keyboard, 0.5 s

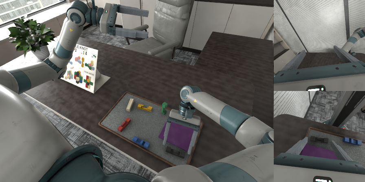R 136 700 304, -23 82 -52, -91 0 41, 105. L 15 239 603, 98 21 -2, -7 21 -98, 128. Base. Camera 746, -5 72 70, 100 8 0

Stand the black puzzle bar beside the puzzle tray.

R> a2 f13 s4
